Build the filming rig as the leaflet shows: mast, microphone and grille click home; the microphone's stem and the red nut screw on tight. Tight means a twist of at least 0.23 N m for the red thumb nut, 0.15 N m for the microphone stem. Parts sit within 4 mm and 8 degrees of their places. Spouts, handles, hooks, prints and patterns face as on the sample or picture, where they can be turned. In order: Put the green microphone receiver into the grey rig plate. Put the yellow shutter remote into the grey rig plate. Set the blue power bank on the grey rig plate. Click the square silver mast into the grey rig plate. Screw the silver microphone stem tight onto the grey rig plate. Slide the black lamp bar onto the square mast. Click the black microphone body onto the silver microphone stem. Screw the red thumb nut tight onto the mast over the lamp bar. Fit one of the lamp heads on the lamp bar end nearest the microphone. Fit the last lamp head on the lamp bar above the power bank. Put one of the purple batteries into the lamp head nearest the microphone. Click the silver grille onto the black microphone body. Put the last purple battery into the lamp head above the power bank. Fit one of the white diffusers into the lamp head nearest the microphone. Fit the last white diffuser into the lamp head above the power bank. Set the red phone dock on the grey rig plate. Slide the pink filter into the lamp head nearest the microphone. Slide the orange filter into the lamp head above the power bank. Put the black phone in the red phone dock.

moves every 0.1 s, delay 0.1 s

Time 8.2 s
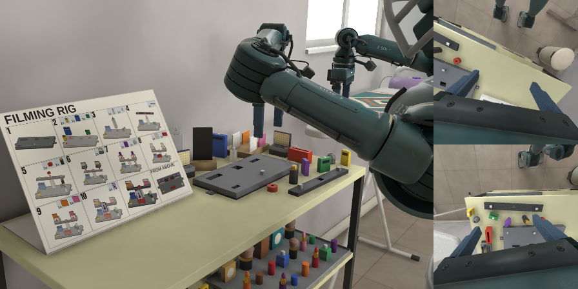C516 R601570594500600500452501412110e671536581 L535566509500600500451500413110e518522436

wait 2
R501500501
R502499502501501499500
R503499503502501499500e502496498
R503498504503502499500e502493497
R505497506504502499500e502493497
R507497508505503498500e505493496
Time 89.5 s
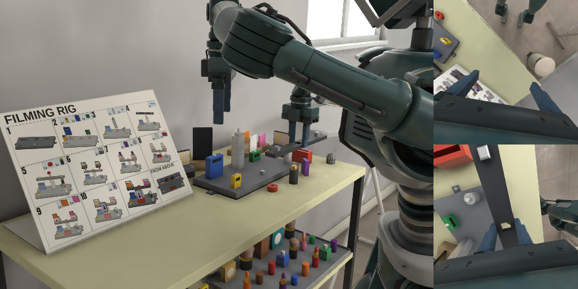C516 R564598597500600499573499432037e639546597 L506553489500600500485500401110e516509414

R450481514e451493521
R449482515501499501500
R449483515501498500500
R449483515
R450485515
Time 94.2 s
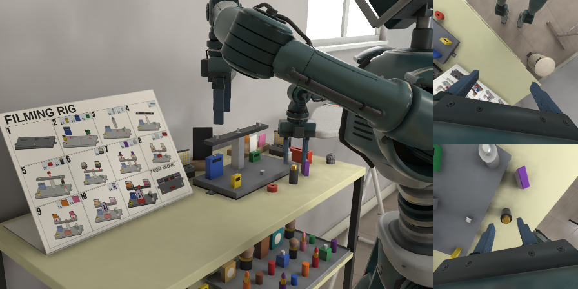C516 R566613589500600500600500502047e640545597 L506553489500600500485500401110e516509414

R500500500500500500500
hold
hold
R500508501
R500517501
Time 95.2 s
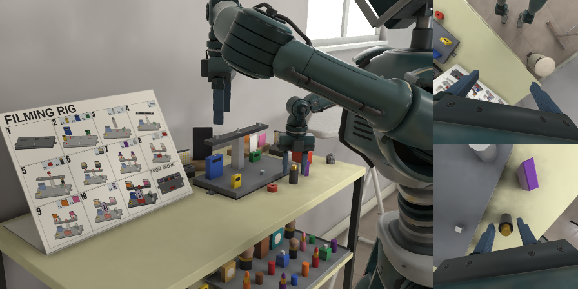C516 R566625589500600500600500502047e636544599 L506553489500600500485500401110e516509414

R500504500
hold
R500500500500500500472
hold
hold
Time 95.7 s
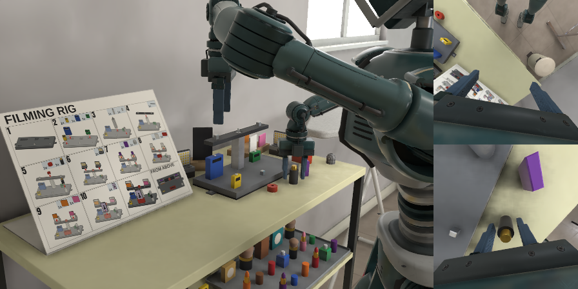C516 R566627589500600500600500502037e635543600 L506553489500600500485500401110e516509414

hold
hold
hold
R500498500
R500489500500498500500e506504497
R500479502500496500500
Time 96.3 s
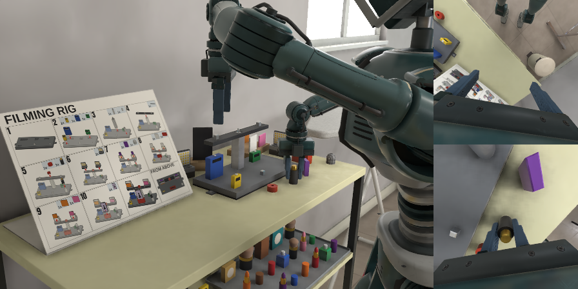C516 R566626589500600500600500502028e636544599 L506553489500600500485500401110e516509414

R500470508500491500500
R500465514500486500500
R499466524500483500500
R499471532500482500500e506504497
R500477539500481500500
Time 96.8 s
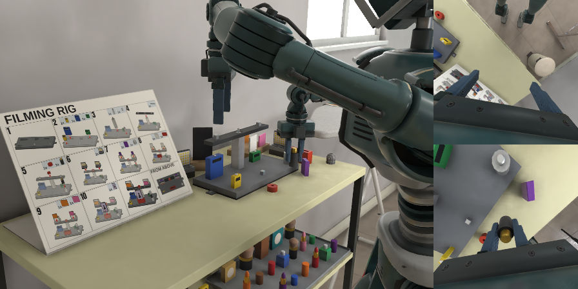C516 R566610597500600500597500524028e641545597 L506553489500600500485500401110e516509414

R500482542500481500500
R500488541500481500500
R500493537501483500500
R501500529501488500500
R501506521501493500500
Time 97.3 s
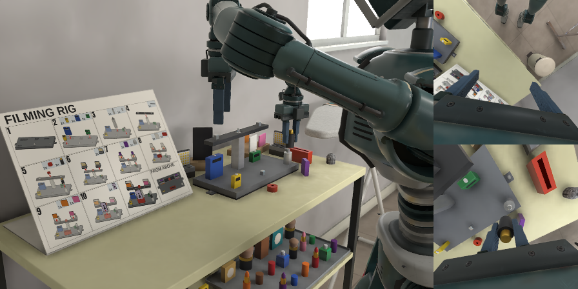C516 R566603617500600499585501553028e638544598 L506553489500600500485500401110e516509414

R500507511e497504501
R500503504500499500500e500503500
R500500500
hold
hold
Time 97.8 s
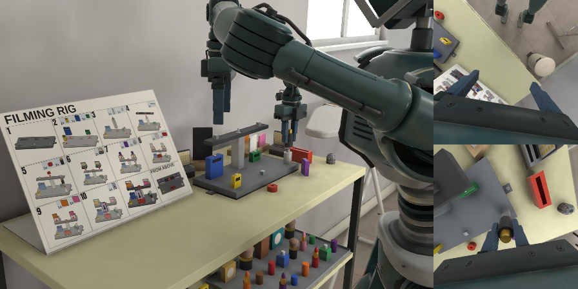C516 R566605621500600499583501556028e638545598 L506553489500600500485500401110e516509414

R500503500
R500506500
R500508500
R500508500
R500508500
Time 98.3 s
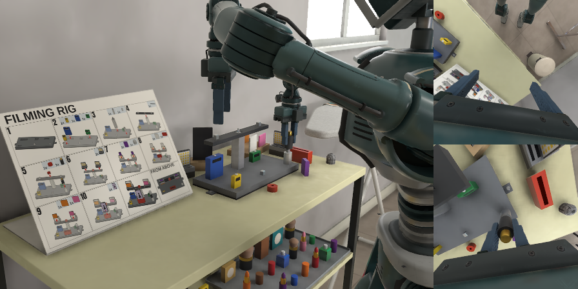C516 R566607621500600499583501556028e637544598 L506553489500600500485500401110e516509414

R500508500
R500509500
R500510500
R500512500
R501515500
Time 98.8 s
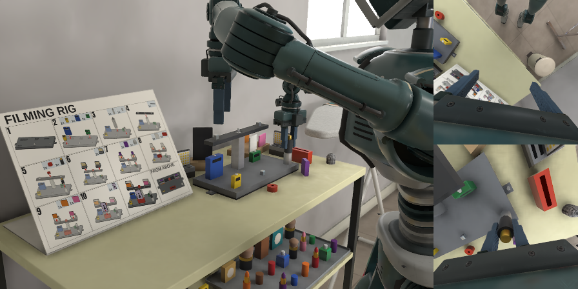C516 R566610621500600500583500556028e636544599 L507552488500600500485500401110e516509414

R501516500499500500500
hold
hold
R501511500
R501507500
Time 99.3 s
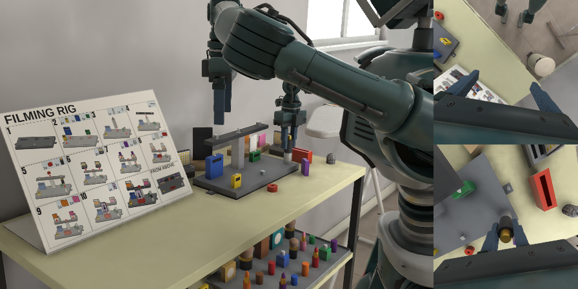C516 R566610621500600500583501556028e636544599 L507553488500600500485500401110e516509414

R500503500
R500499500
R500498500
hold
hold
R500498500499500500511
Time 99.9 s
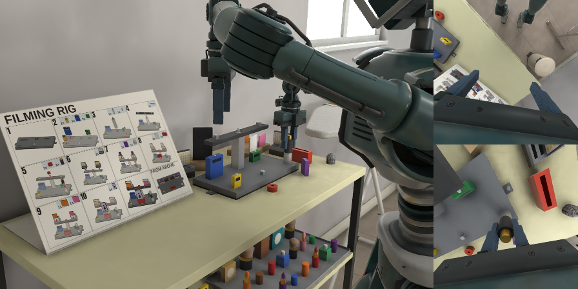C516 R566610621500600499583500556028e637544599 L506553489500600500485500401110e516509414

Re499504500
hold
hold
R501496500
R500487500
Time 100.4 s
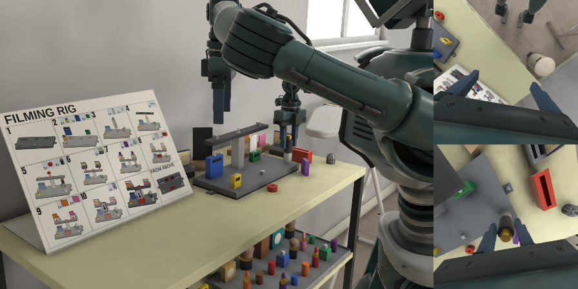C516 R566610621500600499583501556039e637545599 L506553489500600500485500401110e516509414

R500476499
R499468499
R498467495500498500500
R494470488500495500500
R490482477500491500511e495502502
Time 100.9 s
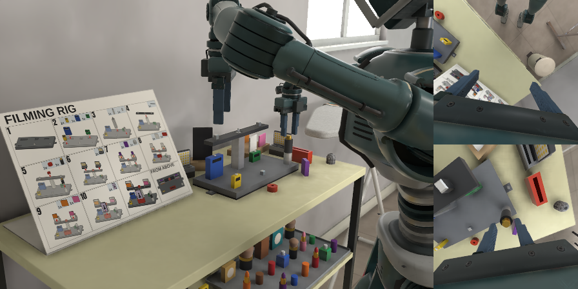C516 R565596619500600499581501558039e637544598 L506553489500600500485500401110e516509414

R486500466500486500500e493501503
R484515460500483500500e493501503
R483524458500482500500
R483528459500481501500
R485531460500481500500
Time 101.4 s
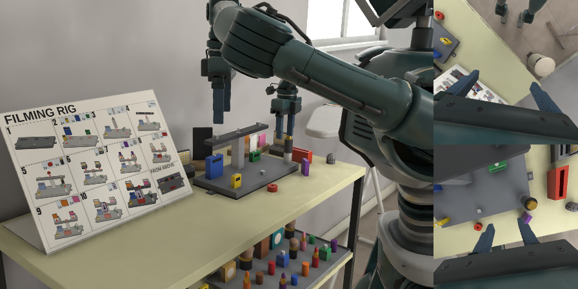C516 R558599601500600500563500578050e632543601 L506553489500600500485500401110e516509414

R485530461500482500500
R484530461500482500500
R485530461500482500500
R485530463500484500500
R488527469500487501500
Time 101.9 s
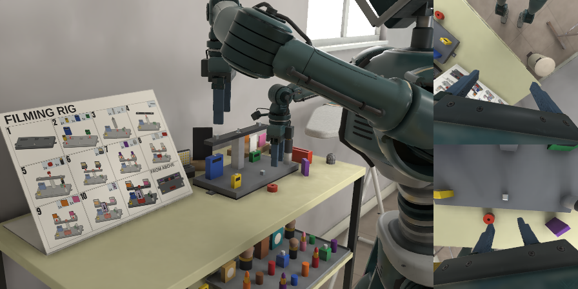C516 R550615581501600501534499594050e616541605 L506553489500600500485500401110e516509414

R492522479499492501500
R496514488499496500500
R498507495
hold
hold
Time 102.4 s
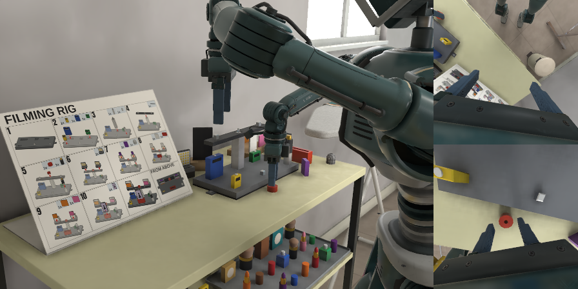C516 R547624572500600500524500597050e608541606 L506553489500600500485500401110e516509414

R500499501
R500502501
R500509500
R500513500
R500513500
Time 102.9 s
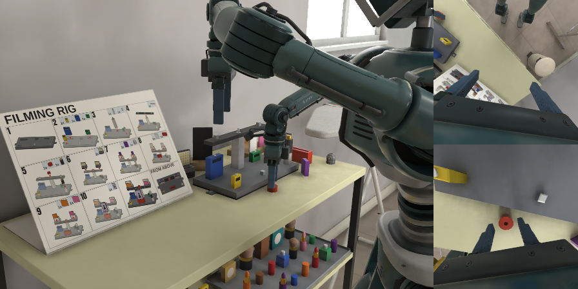C516 R547627573500600500524500597050e607542606 L506553489500600500485500401110e516509414

R501510500
hold
R500501500
hold
R499500500500500500474
hold
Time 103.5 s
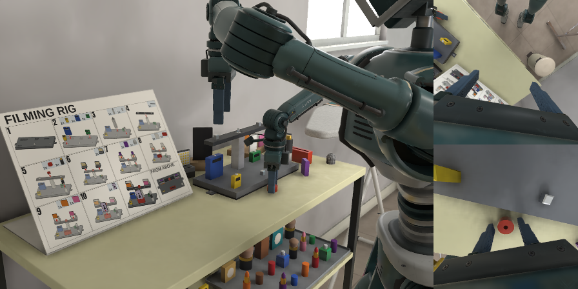C516 R547629573500600500524500597049e606542606 L506553489500600500485500401110e516509414

R500500500
hold
hold
hold
R500495500500499500500
R500485500500497500500
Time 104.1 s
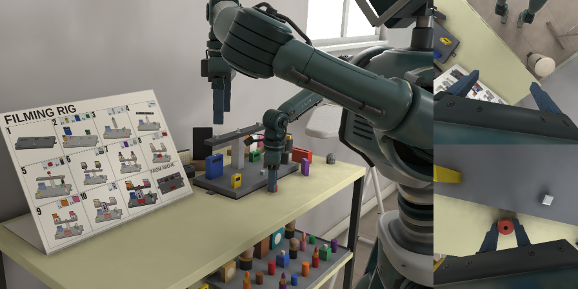C516 R547629573500600500524500597032e606542606 L506553489500600500485500401110e516509414

R499474501500494500500
R498466502500490500500
R497463503500486500500
R496462505500483500500
R494463508500482500500
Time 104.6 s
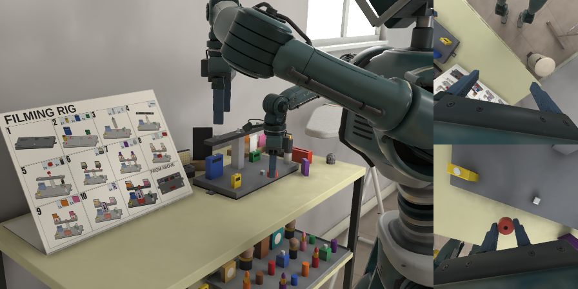C516 R546614574500600500507500600032e612541606 L506553489500600500485500401110e516509414

R492465511500481500500
R490467514500481500500
R488468517500481500500
R486472521500481500500
R483476524500481500500
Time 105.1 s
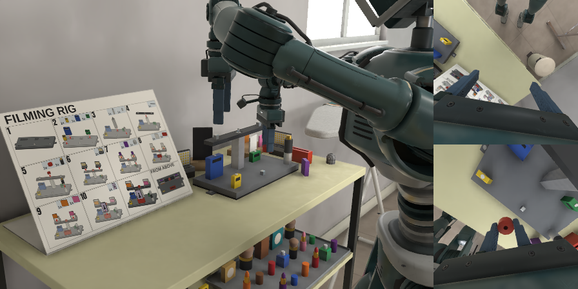C516 R541596581500600500473500596032e612539606 L506553489500600500485500401110e516509414

R481481527501481500500
R480485529501481500500
R480488530501481500500
R479489530500481500500
R479491531500481500500
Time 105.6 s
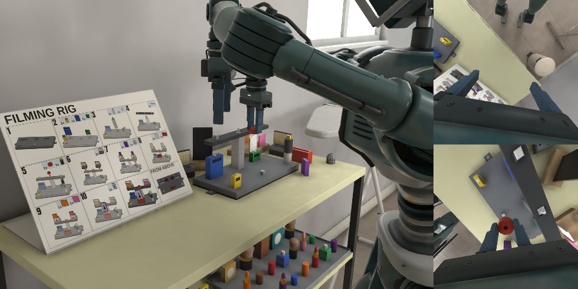C516 R531587595500600500442500582032e604538606 L506553489500600500485500401110e516509414

R479493531501483501500e482493499 Le500501500
R482498528501487501500
R486505521501491500500
R492509513500494500500
hold
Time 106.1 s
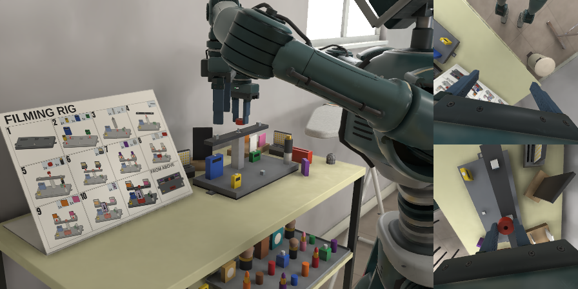C516 R522586608501600500424500565032e597536606 L506553489500600500485500401110e516509414

hold
R500500499501500500500
hold
hold
R500503500
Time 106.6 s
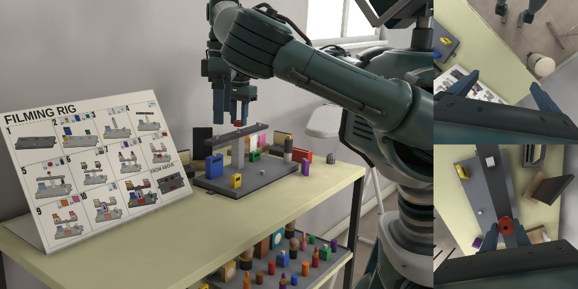C516 R522587609500600501423500564032e597536606 L506553489500600500485500401110e516509414

R500506500
R500508500
R500508500
R500509500499500500500
R500508500499504500500
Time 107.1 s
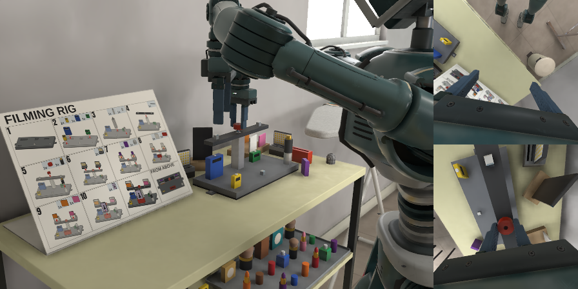C516 R522590609500600500423500564032e596537606 L506553489500600500485500401110e516509414

R500505500500523500500
R500504500500544500500
R500504500500556500500
R500504500500558500500
R500504500500559500500
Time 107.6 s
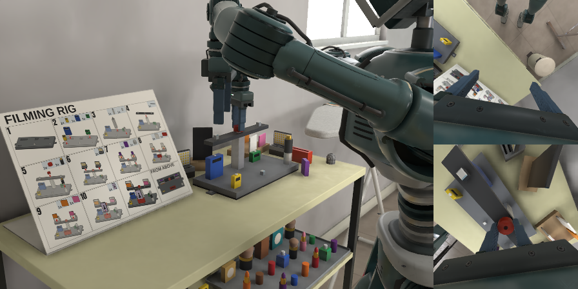C516 R522591609500600500475500597032e596537606 L506553488500600500485500401110e516509414

R500504500500559500500
R500504499500559500500e500498499
R500504499500558500500e500498500
R500504499500558500500e500499500
R500504499500559500500
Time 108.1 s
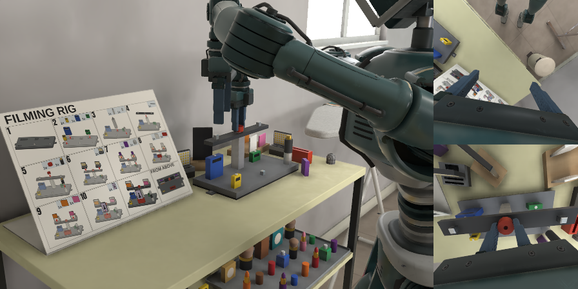C516 R522591609500600500571500571032e597537606 L506553489500600500485500401110e516509414

R500504499500559500500
R500504499500558499500
R500504499500558499500
R500504499500559500500
R500504499500559500500
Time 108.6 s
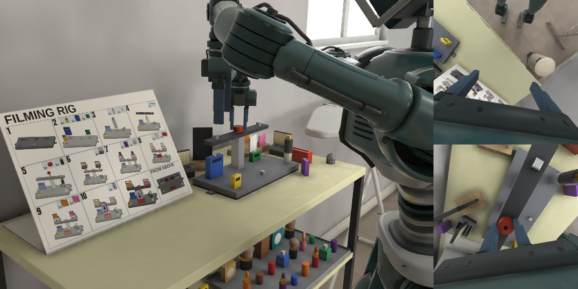C516 R522591609500600500597500474032e597537606 L507553488500600500485500401110e516509414

R500504499499558499500e499498499
R500504499499558500500e499496499
R500504499500555500500
R500504499499536499500
hold
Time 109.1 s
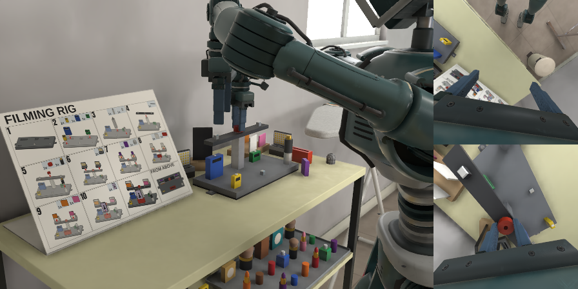C516 R522591609500600500531500405032e597536606 L506553488500600500485500401110e516509414

R500504499500503500500
hold
hold
R500503499499500500510
R500503500499496500509
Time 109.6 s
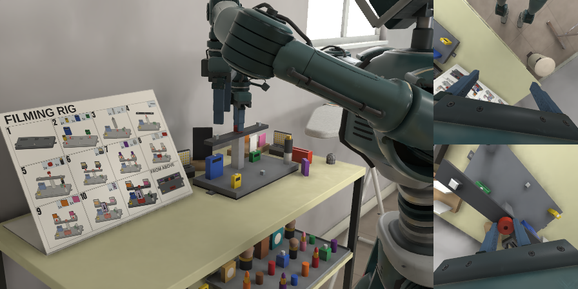C516 R522591609500600500526500403032e597536606 L506553489500600500485500401110e516509414

R500502500500478500500
R500500500500458500500
R500499500500447500500
R500500500500444500500
R500500500500444500500
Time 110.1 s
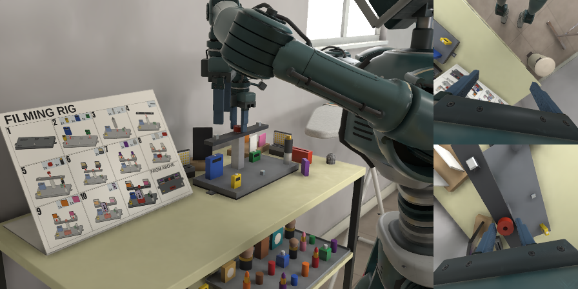C516 R522592609500600500576500435041e597537606 L506553489500600500485500401110e516509414

R500500500500444500500
R500500500500444500500
R500500500500444500500
R500500500500444500500e500498499
R500500500500444500500
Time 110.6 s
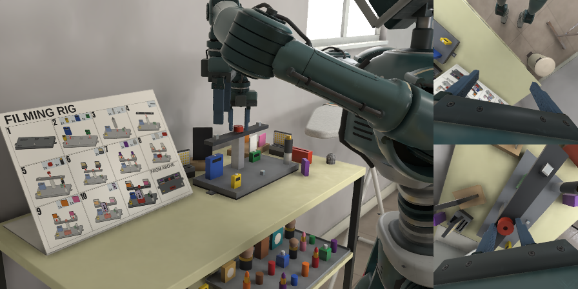C516 R522592609500600500596500529041e597537606 L506553489500600500485500401110e516509414

R500500500500444500500
R500500500500444500500
R500500500500444500500
R500500500500444500500
R500500500500444500500e501498499
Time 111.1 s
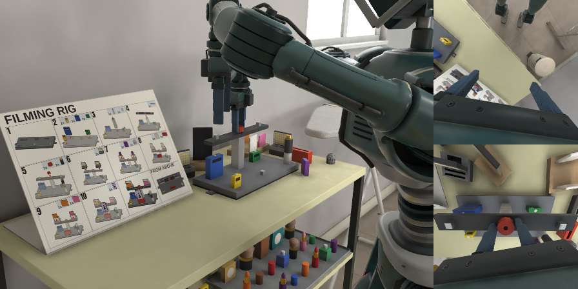C516 R522592609501600500526500596041e596537606 L506553489500600500485500401110e516509414

R500500500499444500500
R500500500499445500500
R500500500500445500500
R500500500500444500500
R500500500500444500500
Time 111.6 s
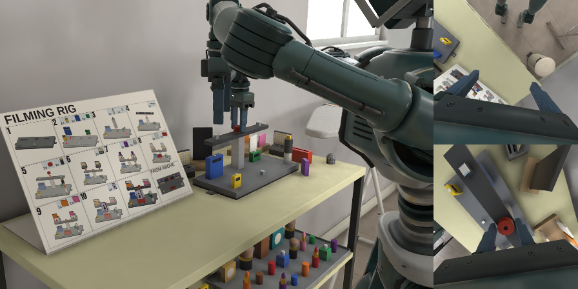C516 R522592609500600500433500574041e597537606 L506553489500600500485500401110e516509414

R500500500500444500500
R500500500500444500500e501498499
R500500500500444500500
R500500500499444500500
R500501500499444500500
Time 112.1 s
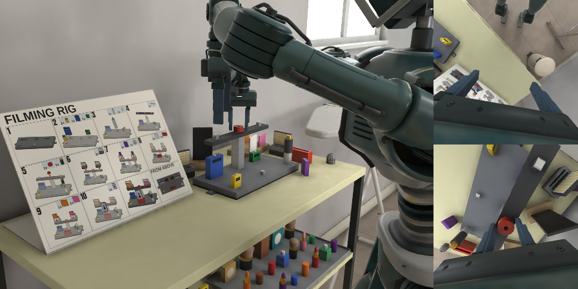C516 R522591609500600500400500493041e597537606 L506553489500600500485500401110e516509414

R500500500500444500500
R500500500500444500500
R500500500500448500500
R500500500500467500500
R500500500500487500500
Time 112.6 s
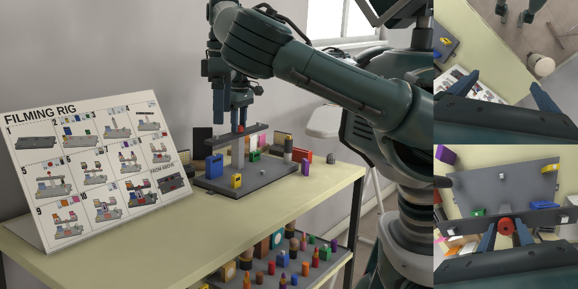C516 R522592609500600500457500410041e597538606 L506553489500600500485500401110e516509414

hold
R500500500500500500485
hold
hold
hold
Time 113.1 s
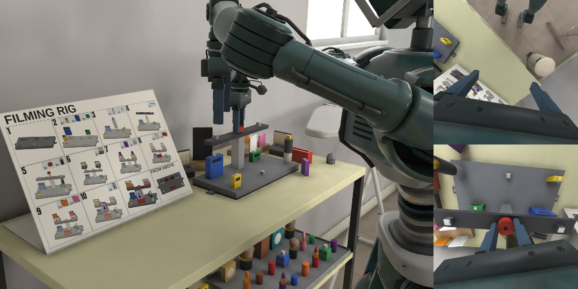C516 R522592609500600500461500408032e597538606 L506553489500600500485500401110e516509414

R500500500500504500500e500497499
R500500500500522500493e500495499
R500500500500543500500
R500500500500554500504
R500500500500555500500
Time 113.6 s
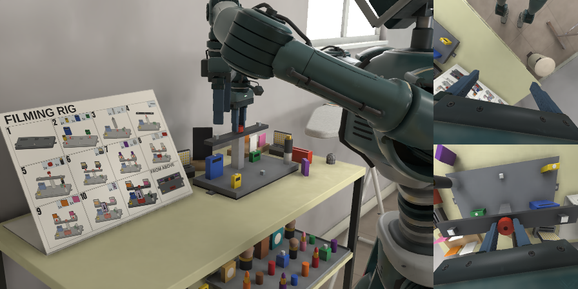C516 R522592609500600500428500431032e597537606 L506553489500600500485500401110e516509414

R500500500500555500500
R500500500500556500500
R500500500500556500500
R500500500500556500500
R500500500500556500500
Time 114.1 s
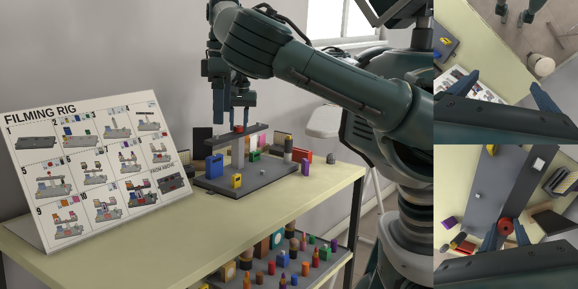C516 R522592609500600500403500523032e597537606 L506553489500600500485500401110e516509414

R500500500500556500500
R500500500500556500500e500498499
R500500500500556499500
R500500500500556499500
R501500500500556500500
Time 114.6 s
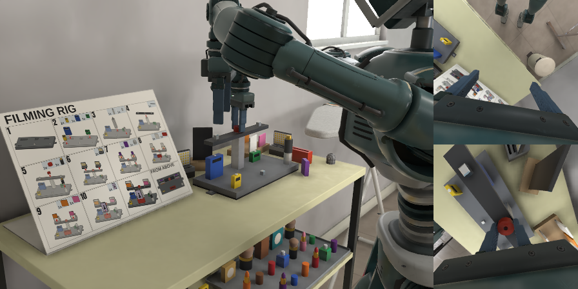C516 R522592609500600500467500595032e597537606 L506553489500600500485500401110e516509414

R501500500500555500500
R501500500500555499500
R500500500500556500500e498498499
R500500499500556500500
R500500499499556500500
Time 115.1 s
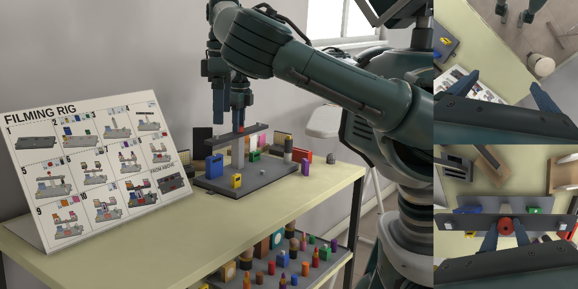C516 R522592609500600500554500584032e597537606 L506553489500600500485500401110e516509414

R500500499499556500500
R501500499500556500500
R500500499500556500500
R500500499499556500500e499498499
R500500499499556500500
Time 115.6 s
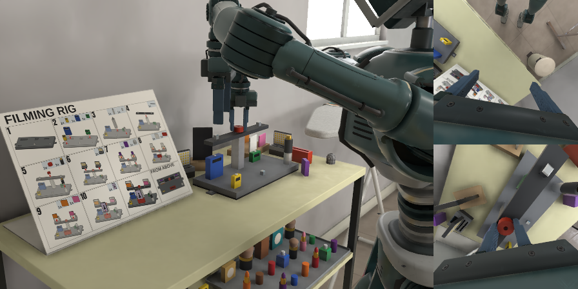C516 R522592609500600500599500490032e597537606 L506553489500600500485500401110e516509414

R500500499500556500500
R500500499500555500500
R500500499500555500500
R500500500500552500500
R500500500500534500500
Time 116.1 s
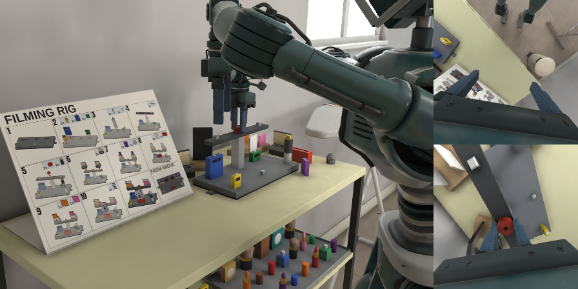C516 R522592609500600500546500411032e596537606 L506553489500600500485500401110e516509414

hold
hold
R500500500500500500500
R500500500500500500510
R500500500500500500508
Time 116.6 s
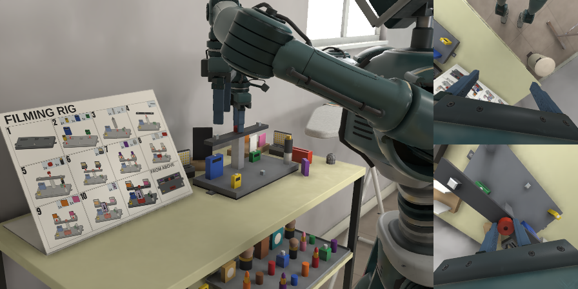C516 R522592609500600500527500404032e596537606 L506553489500600500485500401110e516509414

hold
hold
R500500500500496500500
R500500500500478500500e500497499
R500500500500458500500
